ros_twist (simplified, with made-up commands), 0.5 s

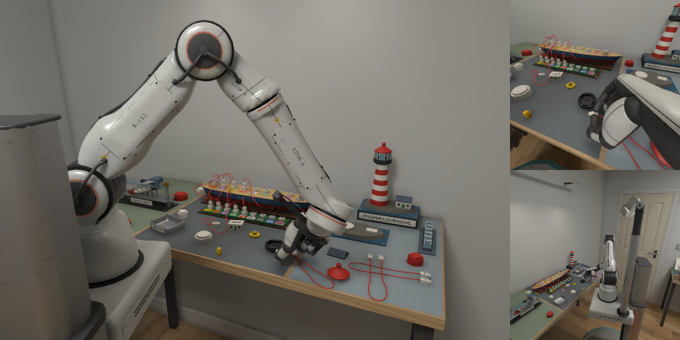R 317 -375 18, 16 52 -84, 95 -30 0, 0, tips 25 52 154, 26 80 156, 9 62 91, -14 59 81, -31 59 73. Base. Camera -574 -410 534, 95 11 -29, 11 -99 -2

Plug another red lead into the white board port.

twist: {linear: {x: 0.000, y: 0.000, z: 0.015}, angular: {x: 0.00, y: 0.00, z: 0.00}}
gripper: {position: 0.000}
thumb: {thumb_x: -0.001, thumb_y: -0.002, thumb_z: 0.002}
index: {index_x: -0.001, index_y: 0.003, index_z: 0.001}
middle: {middle_x: 0.000, middle_y: 0.000, middle_z: 0.006}
ring: {ring_x: -0.001, ring_y: 0.001, ring_z: 0.004}
little: {little_x: 0.000, little_y: -0.002, little_z: 0.005}
cmd_vel: {linear: {x: 0.000, y: 0.000}, angular: {z: 0.000}}
